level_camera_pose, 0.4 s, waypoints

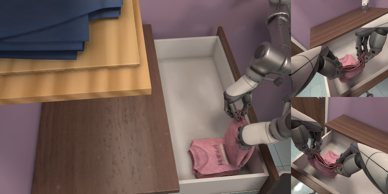R 334 946 691, 18 95 -26, -97 14 -19, 2, tips 16 37 135, 26 54 136, 6 57 136, -11 52 132. L 346 941 593, 13 95 29, 99 -14 1, 0, tips 16 -38 135, 24 -54 136, 6 -55 136, -11 -52 131. Base. Camera 1150, 1 77 63, 100 -1 0
R584736423518595474403514481002t500500500i500500500m500500500r500500500 L586735398513595529599486501000t500500500i500500500m500500500r500500500 B500500500

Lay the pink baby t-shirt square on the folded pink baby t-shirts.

R584739423521594475403517481000t503526490i495488494m499491496 L587738398516594530599483501000t503474490i498514494m500507496r500500501
